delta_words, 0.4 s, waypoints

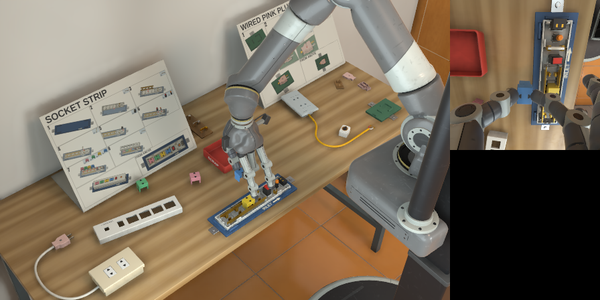R 42 1222 1225, 0 100 -1, 62 -1 -79, 17, tips 0 -22 175, 30 96 176, 0 18 177, -30 95 176. Base. Camera 1318, 0 68 73, 100 0 0

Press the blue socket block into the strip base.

R right 48 down 21 near 39 tipnear 1 ccw 2 tipright 1 close 14t500526488i500499501m500460478r500500500
